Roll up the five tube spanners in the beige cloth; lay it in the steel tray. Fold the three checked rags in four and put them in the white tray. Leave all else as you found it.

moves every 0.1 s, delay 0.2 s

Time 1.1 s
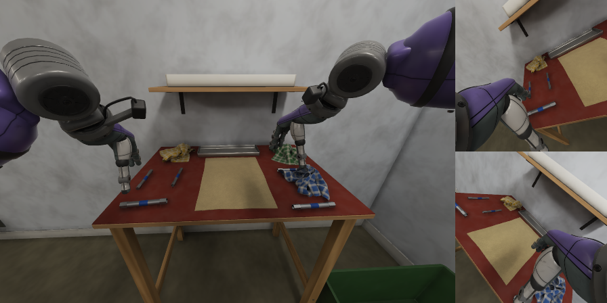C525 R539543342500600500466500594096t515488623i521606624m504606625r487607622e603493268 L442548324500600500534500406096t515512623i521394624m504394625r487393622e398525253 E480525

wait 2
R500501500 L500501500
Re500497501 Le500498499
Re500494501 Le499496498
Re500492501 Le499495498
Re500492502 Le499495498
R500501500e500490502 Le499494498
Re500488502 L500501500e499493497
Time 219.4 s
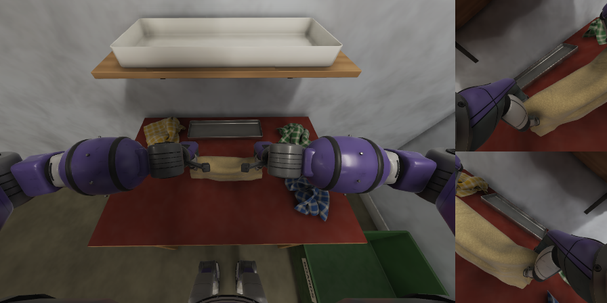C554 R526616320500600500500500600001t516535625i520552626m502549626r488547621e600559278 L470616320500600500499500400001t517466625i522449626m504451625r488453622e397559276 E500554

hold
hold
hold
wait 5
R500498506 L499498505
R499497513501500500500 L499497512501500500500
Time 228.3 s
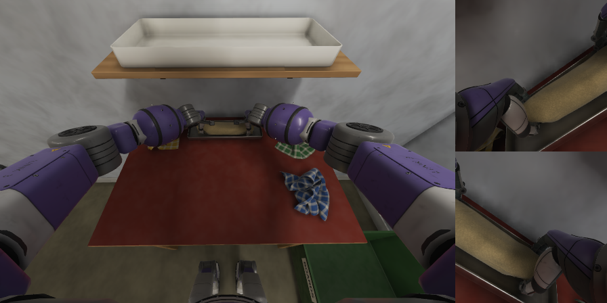C554 R524634384500600510501490600060t515509624i521585625m504584625r487586621e566562297 L469634383500600510500510400034t516474623i520427624m504423624r488422621e427562296 E500554

R500481500501500500500t499500500 L500481499501500500500i500501500m500502500e490489501
R500473498502500500500t500503500 L500473499502500500500
R500469496503500500500m500499500e519486500 L500469496503500500500t500499500i500502500m500501500
R500469493504500500500e521487499 L500470492504500500500t500501500i500497500m500497500r500491500
R500471488505500500500e522490496 L500471488505500500500t500507500i500491500m500491500r500485500
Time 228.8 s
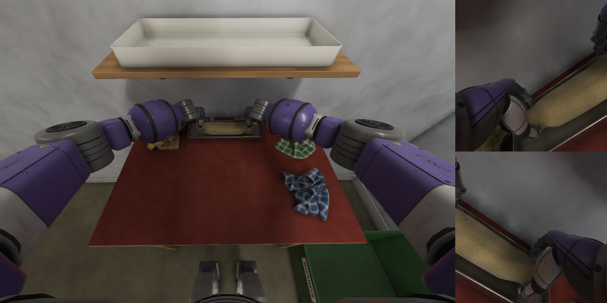C554 R524627383500599511501489599065t515506624i521585625m504586625r487586621e570559297 L469627383500599512500512401040t515482625i521426625m504427625r488432621e424559296 E500554

R500471484506500500500 L500472484506500500500t500510500i500488500m500488500r500484500
R500477479505500500500 L500477479505500500500
R500483474504500500500 L500483474504500500500
R500488474503500500500 L500487474503500500500
R500491478503500500500 L500491479503500500500r500499500
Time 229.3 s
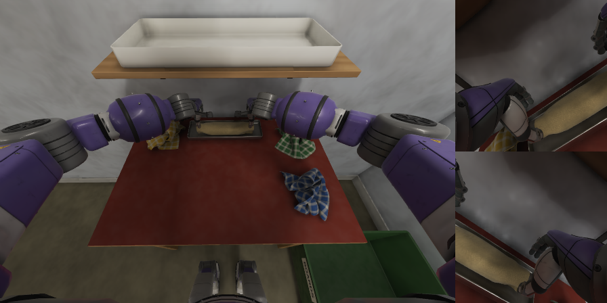C554 R524612377500598521501479598062t515508624i521585625m504585626r487586621e581554295 L469612376500598521500521402059t515490625i521416625m504416625r488416621e413555293 E500554

R500494487 L500494487
R500498495 L500499494
L500500499
Le500496502
hold
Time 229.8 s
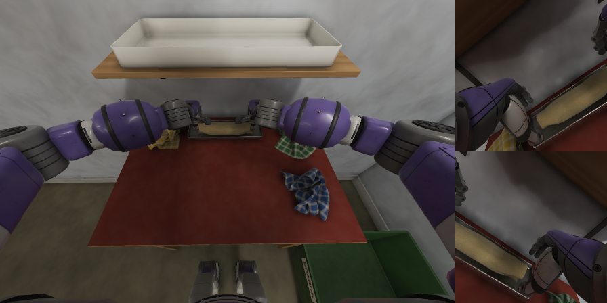C554 R524608368500597525501475597062t515508624i521585625m504585626r487586621e587555291 L469608367500597525500525403062t515492624i521415625m504415625r488414621e407555288 E500554

hold
hold
R505500492499500500500t500505500i500495500m500495500r500495500 L499500493499503500500t500499500i500501500m500501500r500501500
R511498484498500500500e515494492 L497498484498505500500
R518497474497500500500t500505500i500495500m500495500r500495500e523491487 L495497473496507501500
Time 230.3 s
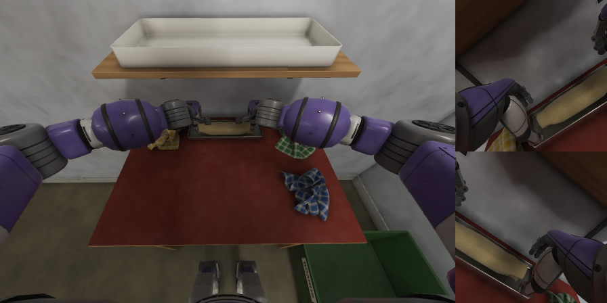C554 R524608368500597525501475597062t515508624i521585625m504585626r487586621e587555291 L468608367500597525500525403062t515492624i521415625m504415625r488414621e406554289 E500554

R523496467495500500500t500504500m500499500 L494495466495510501500
R525497463495500500500t501513499i500493500m500496499 L494496463495511500500
R525497463495500500500t500502500i500498500m500499500 L495496463495511500500
R524501463495500500500t500498500i500501500 L496498462496511501500
R523504463495500500500 L497498463497511501500
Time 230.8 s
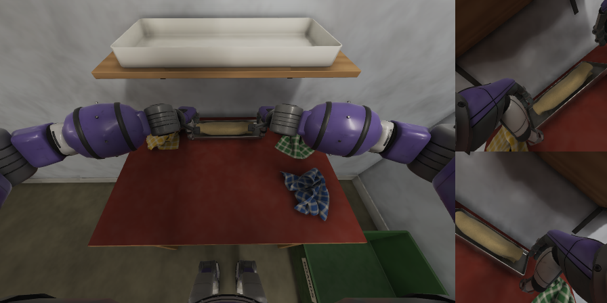C554 R532607356500598520501480598051t515514624i521579625m504580626r487581621e599551283 L466607355502598519488519403060t515491624i521416625m504416625r488415621e397551282 E500554

R522508463495500500500 L497500463497511501500e482489481
R522510462495500500500t500499500 L497500462497512501500e483488481
R522511462495500500500 L498500462497512501500
R521511463495500500500 L498500463497512500500
R517509469496500500500e514490478 L499500469498510500500
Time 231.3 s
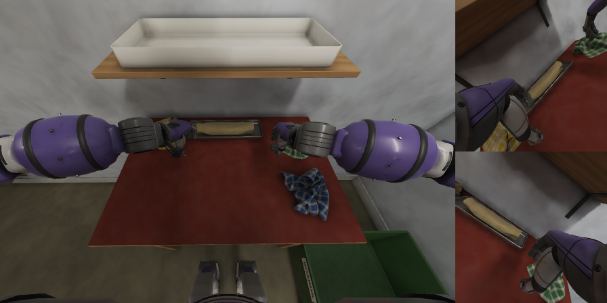C554 R546609334500599511501489599050t515514624i521579625m504579626r487580621e611548269 L464606333504599513466513407060t515491624i521416625m504416625r488415621e387546271 E500554

R512507478497500500500 L499500478499507500500
R506504489 L499501489499504500500
R502501497 L500500497
hold
hold
